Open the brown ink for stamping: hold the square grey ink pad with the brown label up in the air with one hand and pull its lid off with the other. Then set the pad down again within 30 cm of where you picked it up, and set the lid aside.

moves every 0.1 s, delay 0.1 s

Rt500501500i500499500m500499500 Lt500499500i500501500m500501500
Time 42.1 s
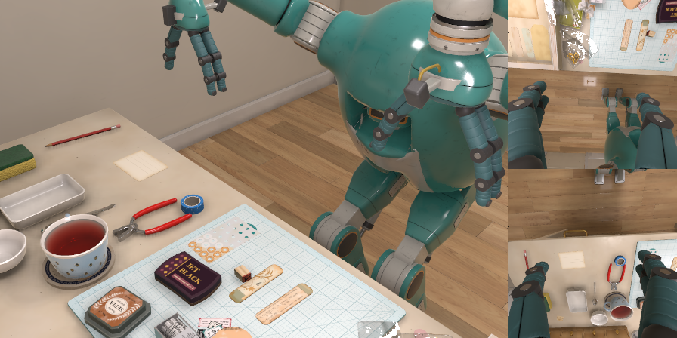C534 R471596476500600500567500426126t500425646i512574647m488574647e467558548 L553584380500600500433500574126t500575645i512426647m488426647e618560392

R499500499500497500500t500509500i500491500m500491500 L494502501499500501500t500491500i500509500m500509500
R499501498500493500500t500512500i500488500m500488500 L483506503496500503500t500488500i500512500m500512500
R498502496500489500500t500511499i500489499m500489499 L471510506494500505500t500489500i500511500m500511500
R496502495500486500500t500508499i500490499m500490499 L463513508492500506500t500492500i500511500m500511500
R495502494500483500500t500506500i500496500m500496500 L457514508490500507500t500494500i500511500m500511500
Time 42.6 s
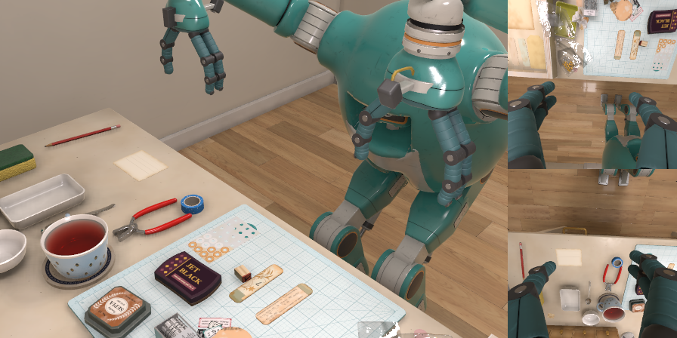C534 R470596475500600500576500435105t500438646i512560647m488560647e466559547 L543587381494600493433501574106t500562646i512439647m488439647e615560392

R496502494500482500500t500506500i500495500m500495500 L454515509490499509500t500494500i500511500m500511500
R496502493500482500500t500500501i500498500m500498500 L453516510490499509500t500494500i500510500m500510500e478498503
R496502493500482500500t500506502i500489501m500489501 L453516510490500509500t500493500i500504500m500504500e476497505
R496502494500481500500t500500499i500498500m500498500 L453516509489500509500t500492500i500503500m500503500
R496503494500481500500t500502499i500499500m500499500e500501495 L453517509489500508500t500499500i500504500m500504500
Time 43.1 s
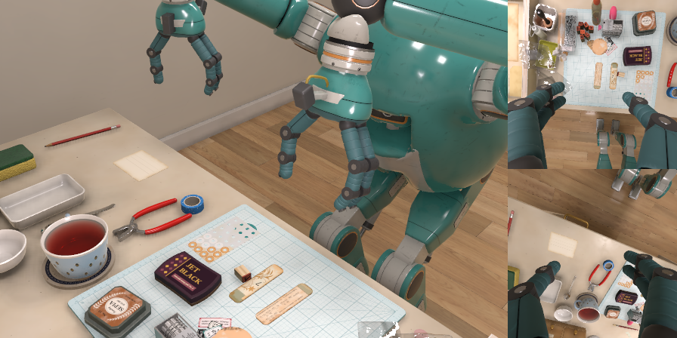C534 R467597472500600500593500464090t500445647i512551647m488551647e466561543 L517595386480594474432505573083t500553646i512452647m488452647e603559394

R496503493500482500500t500514500i500490500m500490500 L453516509490500508500t500486500i500515499m500515499
R496502493500482500500t500501500i500502500m500502500 L453516509490500509500t500497500i500501500m500501500
R496502494500482500500 L453517509489500509500t500490499i500504500m500504500
R496502494500481500500 L453517510489500509500t500503499i500493500m500493500
R496503494500481500500 L453516510490500509500
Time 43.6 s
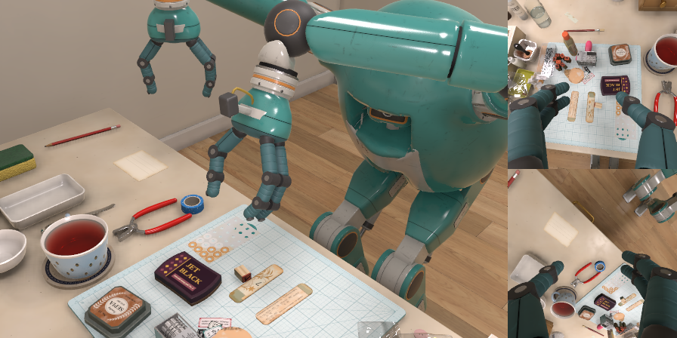C534 R465599468501600500600499499087t500447646i512552647m488552647e465562539 L491604391466583456431509571066t500542646i512459647m488459647e585561398

R496502493499482500500 L454516508490500508500t500505500
R495502493500482501500e501501495 L458515507490500508500
R496502494500482501500e501500494 L462516506491500508500e471510517
R497502494500482500500e500502494 L468517503492500507500
R496503494500481500500e500502494 L475519498492500506500
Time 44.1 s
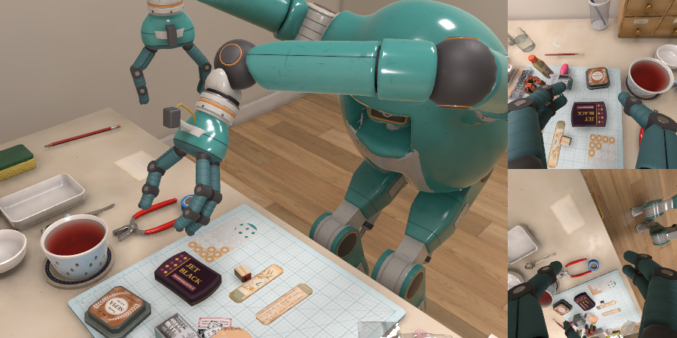C534 R463600465500600500594500534090t500446646i512553647m488553647e465564535 L467613394455568442429512569076t500547646i512454647m488454647e567567407

R495503493500481500500 L482521494493500506500
R496502493500482500500 L488521492494500505500
R496502494500482500500 L492520491495500504500
R496502494500482500500 L493518492496500504500
R496502493500482500500 L494515493497500503500
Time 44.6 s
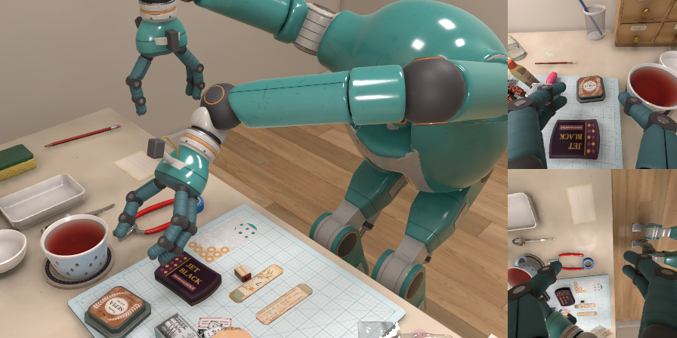C534 R460601461500600500576500565090t500446646i512553647m488553647e465566532 L459624391450557435427513567076t500547646i512454647m488454647e559575410

R496502493500481500500 L496511494497500502500
R496502494500482500500 L498507496
R496502495499484500500
R497502495499486500500e501499497
R498502496500489500500 L500500500
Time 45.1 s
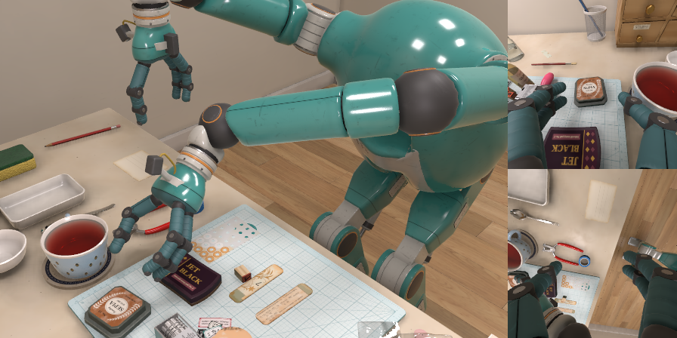C534 R458602458500600500551500586090t500446646i512553647m488553647e465568528 L457628388448553433427513567076t500547646i512454647m488454647e558579410

R499501497500493501500
hold
hold
L500501500t500499500i500501500m500501500
L499505496
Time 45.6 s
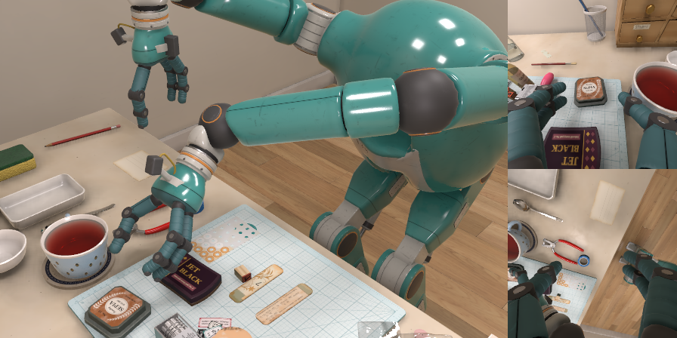C534 R458603457500600500543500590090t500446646i512553647m488553647e465567527 L457628388448553433427513567076t500547646i512454647m488454647e558579410

L497510492500499501500
L496514490
L496515489500499500500
L496514490
L495512492
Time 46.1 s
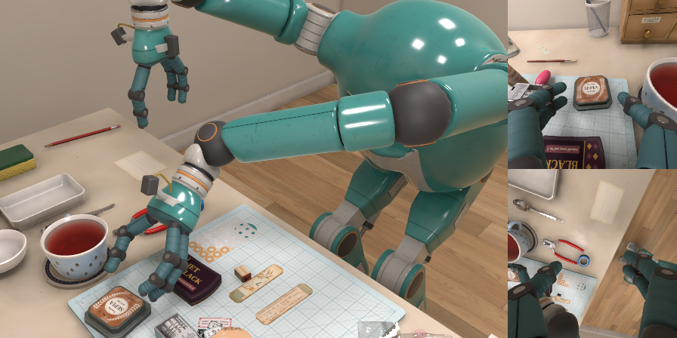C534 R458603457500600500543500590090t500446646i512553647m488553647e465567527 L455634384449553432426513566075t500546646i512455647m488455647e556583410

L496511493
L496509494
L497507496
L498505497
L499503498
